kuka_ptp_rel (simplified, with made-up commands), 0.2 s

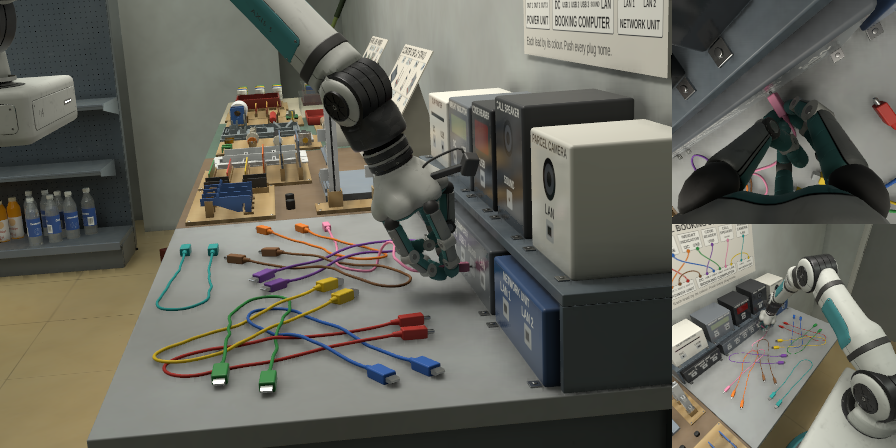R joints 29 61 75 29 26 126, 719 -307 42, 41 1 -91, -91 -2 -41, 20, tips 0 28 100, 12 -3 148, 8 11 147, -8 11 147, -11 -3 148. Torso joints 710. Base. Camera 521 -1457 379, 5 97 -23, 100 -7 -7

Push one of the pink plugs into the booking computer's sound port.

PTP_REL {A1 -0.31, A2 0.18, A3 -0.36, A4 -0.67, A5 -0.42, A6 1.26}
GRIP(6.3)
